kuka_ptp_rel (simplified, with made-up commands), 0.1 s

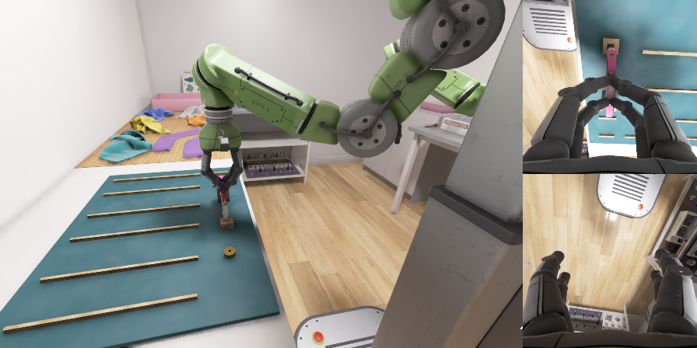R joints -26 -44 71 89 113 156 33, 332 -71 136, 0 0 -100, -28 96 0, 126, tips 18 -74 147, 18 74 147, -18 74 147, -18 -74 147. L joints 63 -39 56 96 119 149 -32, 203 439 97, 0 0 -100, -4 100 0, 0, tips 18 6 145, 18 -7 145, -18 -7 145, -18 8 146. Torso joints 756. Base. Camera -317 451 370, 88 -18 -44, -19 -98 2

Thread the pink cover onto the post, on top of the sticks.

L: PTP_REL {A1 0.12, A2 0.17, A3 -0.32, A4 0.03, A5 0.23, A6 -0.28, A7 0.11}
